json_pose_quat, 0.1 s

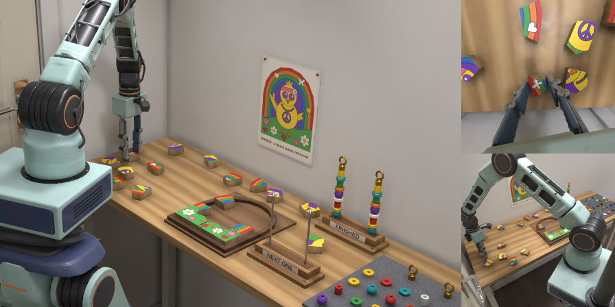R 569 100 36, 0 0 -100, -97 24 0, 42. Base. Camera -1116 -807 848, 87 30 -39, 34 -94 4
{"arm": {"position": [0.569, 0.100, 0.036], "rotation": [0.001, -0.618, 0.786, 0.000], "gripper": 0.042}, "base": [0.000, 0.000, 0.000]}

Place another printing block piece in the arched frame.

{"arm": {"position": [0.569, 0.101, 0.036], "rotation": [0.001, -0.618, 0.786, -0.001], "gripper": 0.029}}
